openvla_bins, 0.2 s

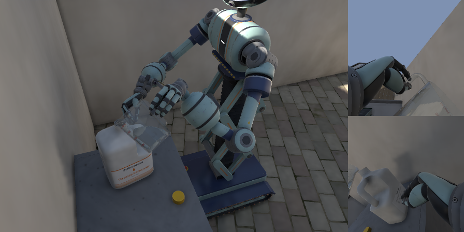R -175 14 1143, 30 85 -43, -95 21 -24, 0, tips 15 41 124, 22 51 126, 4 49 125, -12 51 122. L -59 -17 777, -49 70 -52, -33 40 85, 4, tips 17 -37 124, 26 -57 125, 4 -56 124, -12 -53 119. Camera 902, -1 -75 -67

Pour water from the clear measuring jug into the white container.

128 128 128 128 128 128 0 128 128 128 128 128 128 128 128 128 128 128 128 131 133 129 132 124 133 0 128 128 128 128 128 128 128 128 128 128 128 128
